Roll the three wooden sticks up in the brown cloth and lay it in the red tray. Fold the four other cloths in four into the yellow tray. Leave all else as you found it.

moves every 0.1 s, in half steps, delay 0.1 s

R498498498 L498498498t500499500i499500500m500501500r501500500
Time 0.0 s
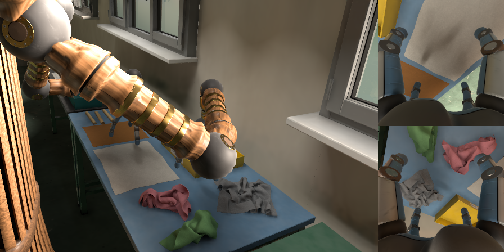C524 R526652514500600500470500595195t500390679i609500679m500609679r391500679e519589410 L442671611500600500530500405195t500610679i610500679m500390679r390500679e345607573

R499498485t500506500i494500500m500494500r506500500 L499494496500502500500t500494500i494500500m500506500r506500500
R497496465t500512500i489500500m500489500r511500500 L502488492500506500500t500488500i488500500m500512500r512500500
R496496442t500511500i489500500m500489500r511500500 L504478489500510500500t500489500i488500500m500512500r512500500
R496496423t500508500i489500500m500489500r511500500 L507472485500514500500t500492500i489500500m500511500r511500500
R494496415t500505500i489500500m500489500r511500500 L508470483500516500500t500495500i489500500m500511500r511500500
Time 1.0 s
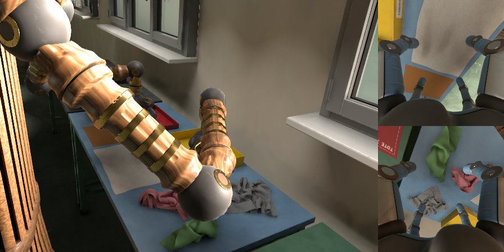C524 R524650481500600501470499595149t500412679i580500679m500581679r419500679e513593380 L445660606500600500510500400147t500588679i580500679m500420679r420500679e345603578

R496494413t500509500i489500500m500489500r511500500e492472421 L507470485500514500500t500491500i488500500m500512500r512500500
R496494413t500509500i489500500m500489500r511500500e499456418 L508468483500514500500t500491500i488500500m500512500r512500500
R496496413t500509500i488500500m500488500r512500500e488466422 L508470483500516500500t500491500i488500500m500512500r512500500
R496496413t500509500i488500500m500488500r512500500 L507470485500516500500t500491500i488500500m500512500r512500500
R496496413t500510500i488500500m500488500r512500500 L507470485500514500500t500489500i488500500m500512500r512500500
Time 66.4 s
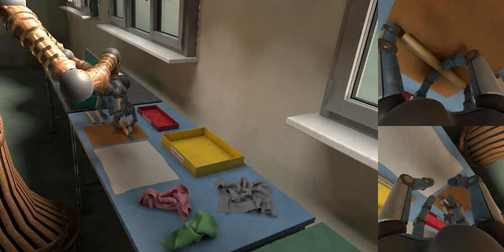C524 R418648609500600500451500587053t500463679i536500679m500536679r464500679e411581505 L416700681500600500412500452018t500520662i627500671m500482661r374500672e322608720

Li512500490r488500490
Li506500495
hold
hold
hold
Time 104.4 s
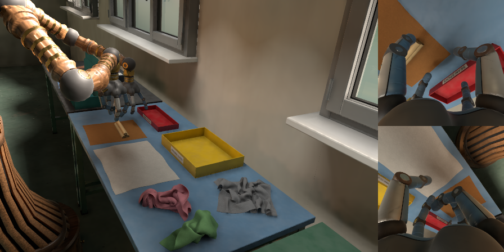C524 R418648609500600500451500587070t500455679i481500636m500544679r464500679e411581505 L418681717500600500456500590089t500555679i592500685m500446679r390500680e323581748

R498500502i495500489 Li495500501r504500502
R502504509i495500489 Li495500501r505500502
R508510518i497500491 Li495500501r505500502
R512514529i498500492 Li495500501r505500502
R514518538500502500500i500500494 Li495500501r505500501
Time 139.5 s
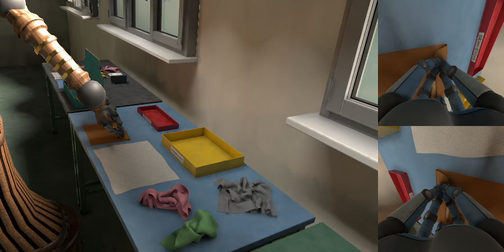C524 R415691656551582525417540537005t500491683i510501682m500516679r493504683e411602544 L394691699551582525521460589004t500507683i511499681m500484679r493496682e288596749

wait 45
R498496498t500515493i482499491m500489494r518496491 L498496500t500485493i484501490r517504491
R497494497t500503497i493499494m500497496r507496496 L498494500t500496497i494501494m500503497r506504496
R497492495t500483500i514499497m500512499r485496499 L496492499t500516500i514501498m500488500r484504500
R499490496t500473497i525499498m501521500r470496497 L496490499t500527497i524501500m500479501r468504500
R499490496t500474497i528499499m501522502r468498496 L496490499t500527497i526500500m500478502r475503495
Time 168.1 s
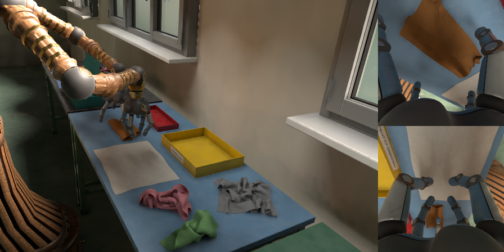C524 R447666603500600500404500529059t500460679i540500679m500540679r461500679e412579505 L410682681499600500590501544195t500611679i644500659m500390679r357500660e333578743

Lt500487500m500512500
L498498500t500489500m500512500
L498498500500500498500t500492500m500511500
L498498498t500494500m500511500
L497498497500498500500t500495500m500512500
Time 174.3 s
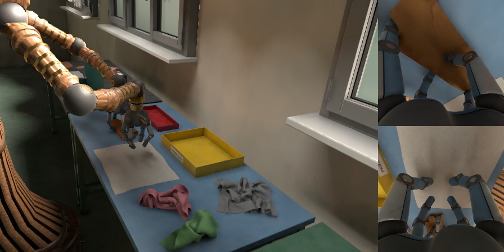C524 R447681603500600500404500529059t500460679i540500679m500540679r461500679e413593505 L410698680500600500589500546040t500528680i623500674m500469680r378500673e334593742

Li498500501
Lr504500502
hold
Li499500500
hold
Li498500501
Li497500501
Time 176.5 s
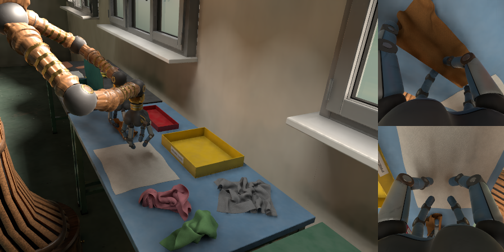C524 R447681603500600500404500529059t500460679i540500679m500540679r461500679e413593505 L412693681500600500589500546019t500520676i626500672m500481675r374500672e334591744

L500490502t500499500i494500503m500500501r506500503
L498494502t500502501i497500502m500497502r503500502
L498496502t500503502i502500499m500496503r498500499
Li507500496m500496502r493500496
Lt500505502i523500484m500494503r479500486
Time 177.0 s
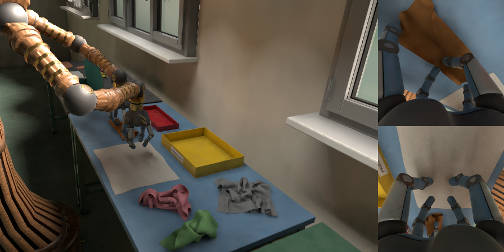C524 R447681603500600500404500529059t500460679i540500679m500540679r461500679e413593505 L412690681500600500589500546018t500519677i622500674m500481676r378500674e334590744

Li522500484r480500486
Li516500488
Lr494500494
Lr495500496
hold
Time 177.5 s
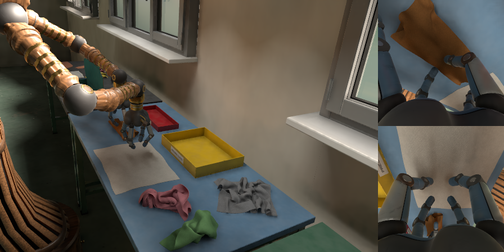C524 R447681603500600500404500529059t500460679i540500679m500540679r461500679e413593505 L412690681500600500589500546029t500524679i646500658m500475679r359500662e334590744

Lr497500497
Lr496500496
hold
hold
hold
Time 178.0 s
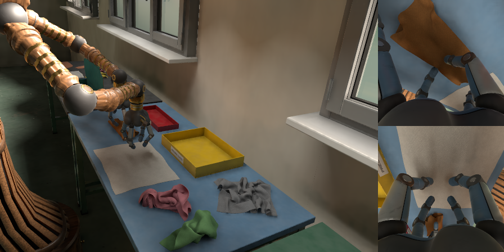C524 R447681603500600500404500529059t500460679i540500679m500540679r461500679e413593505 L412690681500600500589500546029t500524679i646500657m500475679r358500661e334590744

hold
hold
hold
L495498497t500505500m500496500
L489496494t500510500m500490500
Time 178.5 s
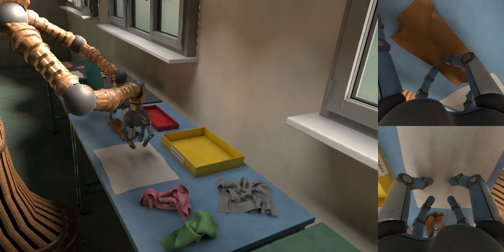C524 R447681603500600500404500529059t500460679i540500679m500540679r461500679e413593505 L412690681500600500589500546029t500524679i646500657m500475679r357500661e334590744

L487498493t500515500m500485500
L489502494500498500500t500517500m500482500
L493508494t500514500m500485500
L495514497t500508500
L496516499
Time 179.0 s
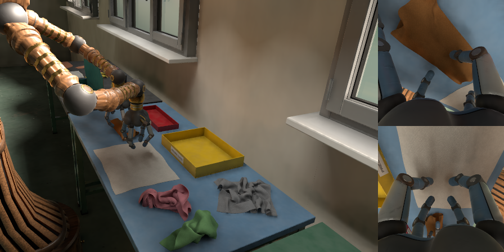C524 R447681603500600500404500529059t500460679i540500679m500540679r461500679e412593505 L410691679500600500588500547068t500545679i646500657m500456679r357500661e334591744

L496514499
L496514499
L498514502
L498514502
L498512502
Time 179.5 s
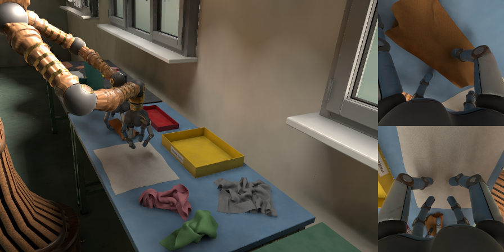C524 R447681603500600500404500529059t500460679i540500679m500540679r461500679e413593505 L410696679500600500588500547076t500548679i646500657m500452679r357500661e333593743

L498508500
L498506500
hold
hold
hold
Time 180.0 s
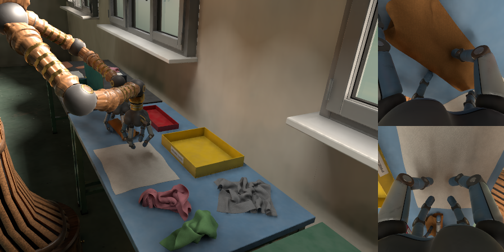C524 R447681603500600500404500529059t500460679i540500679m500540679r461500679e413593505 L410698679500600500588500547076t500548679i646500657m500452679r357500661e333594742

hold
Lt500496500m500504500r497500497
Lt500495500m500505500
Lt500495500
Lt500495500m500505500
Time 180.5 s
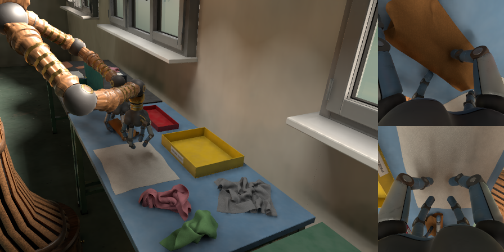C524 R447681603500600500404500529059t500460679i540500679m500540679r461500679e413593505 L410698679500600500588500547070t500545679i646500657m500455679r358500661e333594742

Lt500495500m500505500
Lt500495500m500505500
Lt500495500m500505500
Lt500495500m500505500
Lt500495500m500505500
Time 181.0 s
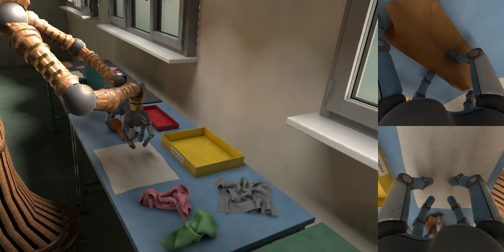C524 R447681603500600500404500529059t500460679i540500679m500540679r461500679e413593505 L410698679500600500588500547055t500537679i646500657m500462679r358500662e333594742

Lt500495500m500505500
Lt500495500m500505500
Lt500495500m500505500
Lt500495500m500505500
Lt500495500m500505500
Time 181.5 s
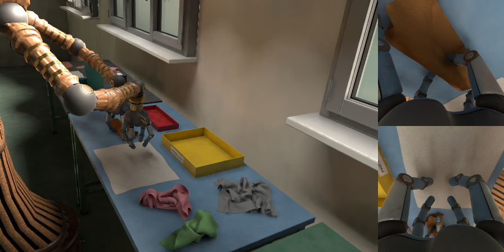C524 R447681603500600500404500529059t500460679i540500679m500540679r461500679e413593505 L410698679500600500588500547040t500529679i646500657m500469679r358500662e333594742

L496500501t500495500m500505500
L496502501t500494500m500506500
Lt500499499m500507499
Lt500497499m500505498
Lt500490496i497500503m500514494r498500498
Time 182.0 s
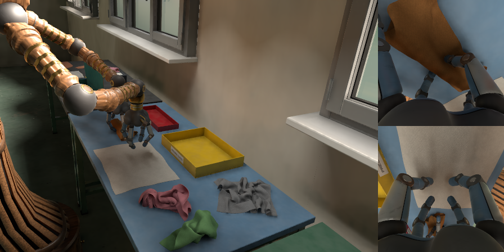C524 R447681603500600500404500529059t500460679i540500679m500540679r461500679e413593505 L410698679500600500588500547033t500525680i646500657m500472681r358500662e333594742

L498502500t500484493i493500506m500520489r501500501
Lt500483491i493500506m500524487r505500504
Li492500506r507500505
Li492500506m500516491r508500505
L496502501t500491495i492500506r508500505
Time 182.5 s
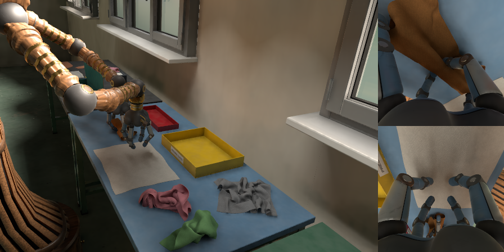C524 R447681603500600500404500529059t500460679i540500679m500540679r461500679e413593505 L410698679500600500588500547016t500517676i639500664m500481676r364500666e333594742

Li492500505r508500505
L498502502i492500505r508500505
Li492500505r508500505
Li492500505r506500503
Li494500503r504500502
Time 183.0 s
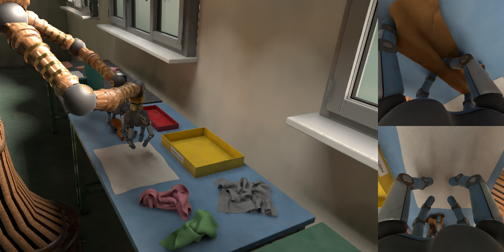C524 R447681603500600500404500529059t500460679i540500679m500540679r461500679e413593505 L410698679500600500588500547015t500516675i626500672m499481676r376500674e333594742

Lr503500501
Lr504500502
Li496500502
Li495500502r504500502
hold
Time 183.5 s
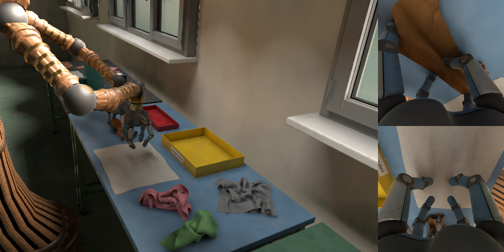C524 R447681603500600500404500529059t500460679i540500679m500540679r461500679e413593505 L410698679500600500588500547015t500516675i621500675m499481676r380500675e333594742

hold
Lt500492496i496500502
hold
hold
hold
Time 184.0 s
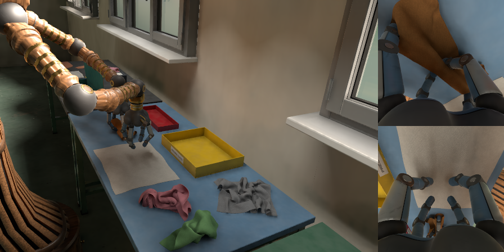C524 R447681603500600500404500529059t500460679i540500679m500540679r461500679e413593505 L410698679500600500588500547015t500516675i619500675m499481676r381500676e333594742

hold
hold
hold
hold
L498496502
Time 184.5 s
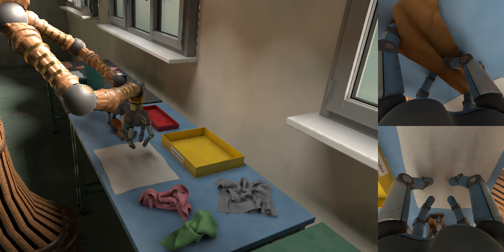C524 R447681603500600500404500529059t500460679i540500679m500540679r461500679e413593505 L410698679500600500588500547015t500516676i618500676m500481677r381500676e333594742

L500490502
L501486504
L501480504
L503478505
L505480507
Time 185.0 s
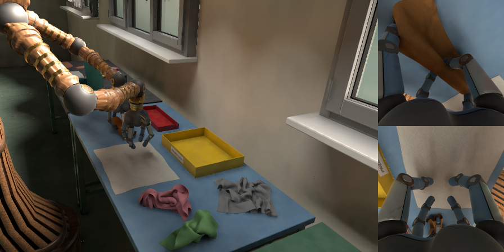C524 R447681603500600500404500529059t500460679i540500679m500540679r461500679e413593505 L410695680500600500588500547014t500516676i619500676m500482676r381500676e333593743

L505480507
L504480509
L506482509
L508484510
L508486512
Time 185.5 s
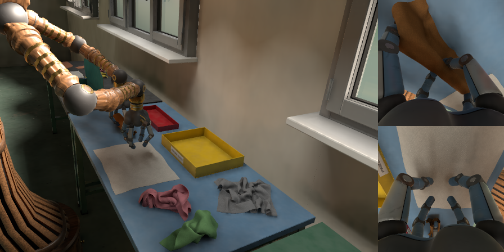C524 R447681603500600500404500529059t500460679i540500679m500540679r461500679e412593505 L413690682500600500588500547014t500516676i619500676m500482676r381500676e334591744

L508486512
L505490507
L501492504
hold
hold
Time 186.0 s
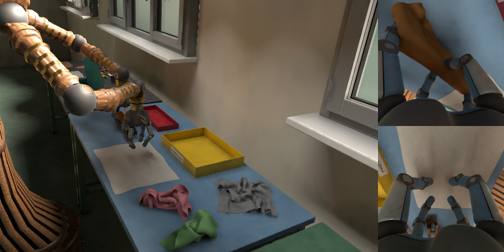C524 R447681603500600500404500529059t500460679i540500679m500540679r461500679e412593505 L415688684500600500588500547014t500516676i619500676m500482676r381500676e334589745

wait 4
L498498502
hold
hold
hold
B501500500
L498498500
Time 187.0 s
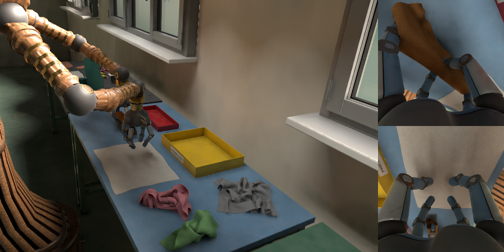C524 R447681603500600500404500529059t500460679i540500679m500540679r461500679e412593505 L415688684500600500588500547014t500516676i619500676m500482676r381500676e334589745

B502500500
B503500500
B503500500
B503500500
B503500500
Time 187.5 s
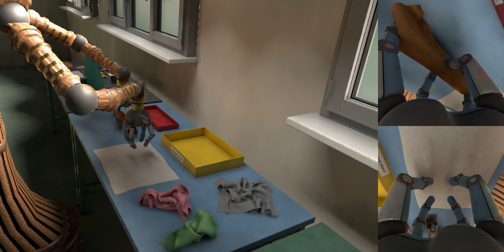C524 R448681603500600500404500529059t500460679i540500679m500540679r461500679e414593506 L416688685500600500588500547014t500516676i619500676m500482676r381500676e335589745

B504500500
B504500500
B504500500
B505500500
B505500500
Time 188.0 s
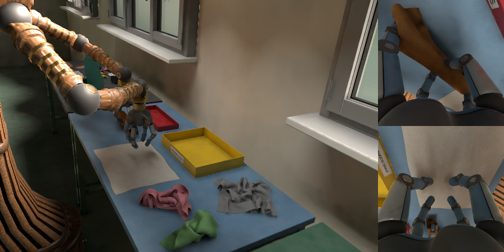C524 R450681604500600500404500529059t500460679i540500679m500540679r461500679e415593507 L418688686500600500588500547014t500516676i619500676m500482676r381500676e337589746

B505500500
B505500500
B505500500
B505500500
B505500500
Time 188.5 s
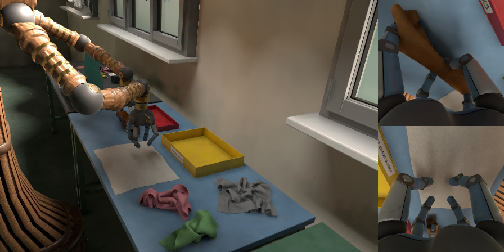C524 R453681606500600500404500529059t500460679i540500679m500540679r461500679e418593508 L420688687500600500588500547014t500516676i619500676m500482676r381500676e340589748

B505500500
B505500500
B505500500
B505500500
B505500500
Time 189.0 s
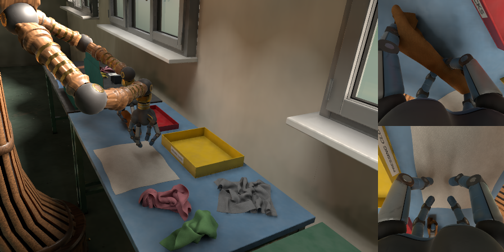C524 R455681607500600500404500529059t500460679i540500679m500540679r461500679e420593510 L423688688500600500588500547014t500516676i619500676m500482676r381500676e342589749

B504500500
B504500500
B504500500
B503500500
B502500500
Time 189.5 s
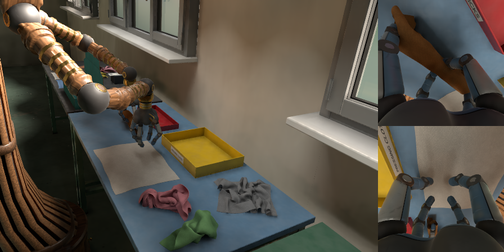C524 R457681608500600500404500529059t500460679i540500679m500540679r461500679e422593511 L425688690500600500588500547014t500516676i619500676m500482676r381500676e344589750

B502500500
B502500500
hold
hold
B501500500
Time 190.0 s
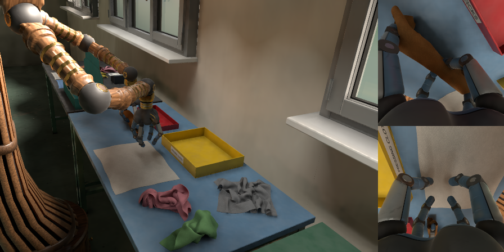C524 R458681609500600500404500529059t500460679i540500679m500540679r461500679e423593511 L425688690500600500588500547014t500516676i619500676m500482676r381500676e345589751

hold
hold
hold
hold
L499494512
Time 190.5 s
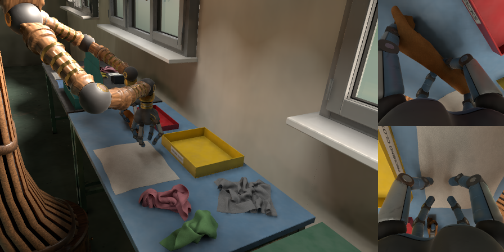C524 R458681609500600500404500529059t500460679i540500679m500540679r461500679e423593511 L426688690500600500588500547014t500516676i619500676m500482676r381500676e345589751

L504490528
L510486539
L513486546
L517486547
L519488545
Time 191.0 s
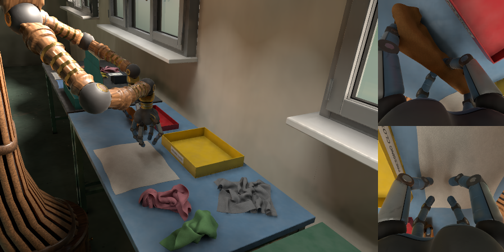C524 R458681609500600500404500529059t500460679i540500679m500540679r461500679e423593511 L429685699500600500588500547014t500516676i619500676m500482676r381500676e344587753

L521490545
L521492543
L526494540
L530496539
L530496539e521490490
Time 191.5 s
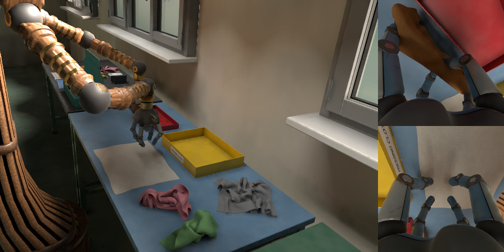C524 R458681609500600500404500529059t500460679i540500679m500540679r461500679e423593511 L436684711500600500588500547014t500516676i619500676m500482676r381500676e345584754

L533498538e523488489
L535498536500498498500
L536496534
L536498532
L535504528
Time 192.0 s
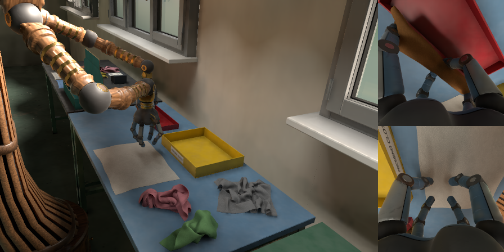C524 R458681609500600500404500529059t500460679i540500679m500540679r461500679e423593511 L446684721500600500588500548014t500516676i619500676m500482676r381500676e350582751

L534506524
L530506521
L521504515
L514502511
L505500505
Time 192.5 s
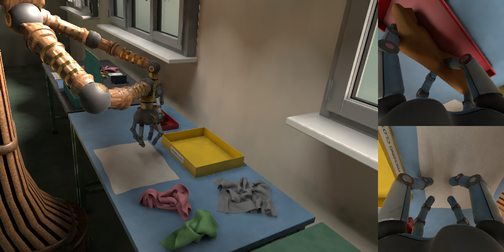C524 R458681609500600500404500529059t500460679i540500679m500540679r461500679e423593511 L455686727500600500588500548014t500516676i619500676m500482676r381500676e357582745

hold
hold
hold
hold
hold
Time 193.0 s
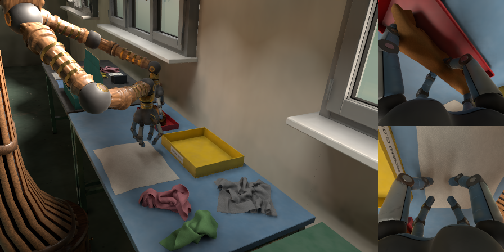C524 R458681609500600500404500529059t500460679i540500679m500540679r461500679e423593511 L456686728500600500588500548014t500516676i619500676m500482676r381500676e357582745

hold
hold
hold
hold
hold
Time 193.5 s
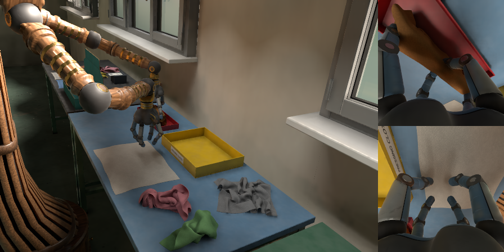C524 R458681609500600500404500529059t500460679i540500679m500540679r461500679e423593511 L456686728500600500588500548014t500516676i619500676m500482676r381500676e357582745

hold
L494492499
L489488496
L483486494e498492508
L479486491
L476488489
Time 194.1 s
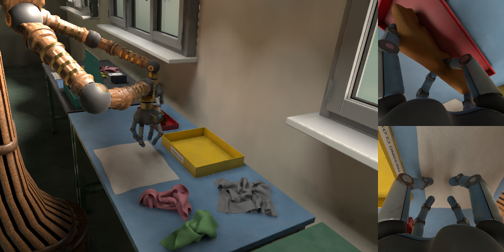C524 R458681609500600500404500529059t500460679i540500679m500540679r461500679e423593511 L454685727500600500588500548014t500516676i619500676m500482676r381500676e356581747

L474496488
L476500489
L480504490
L489510496
L498516500
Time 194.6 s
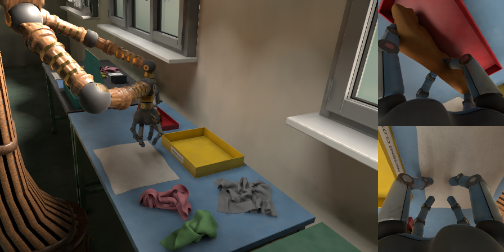C524 R458681609500600500404500529059t500460679i540500679m500540679r461500679e423593511 L448684724501600500588499548014t500516676i619500676m500482676r381500676e351582750

L503518503
L507514506
L512508509
L516506512
L520506512
